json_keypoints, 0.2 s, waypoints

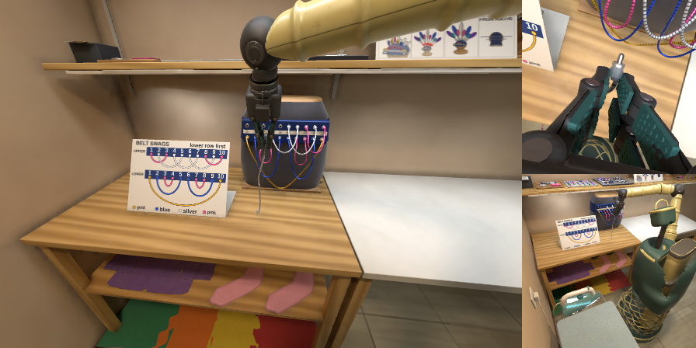R 641 -107 1135, 39 -10 -91, -26 -97 -1, 12. Head -9 28. Camera 139 -15 1290, 87 -14 -47, -16 -99 0
{"arm": {"points": [593.3, -94.7, 1244.3, 644.7, -91.6, 1134.8, 636.5, -122.0, 1134.6]}, "head": [-0.157, 0.489]}

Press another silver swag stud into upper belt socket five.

{"arm": {"points": [623.2, -138.7, 1230.5, 677.5, -143.2, 1123.1, 672.1, -162.5, 1123.1]}}
